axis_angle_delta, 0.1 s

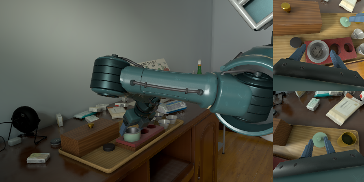R 642 -129 65, 65 23 -73, 34 -94 0, 36. L 511 71 73, 59 -21 -78, -34 -94 0, 82. Base. Camera -59 784 438, 59 -78 -22, -80 -59 -4

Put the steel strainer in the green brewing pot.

right position: 0.0 0.0 0.0
left position: 0.0 0.0 0.0; rotation: 0.86 -0.49 -0.14 0.1; gripper: 8.4
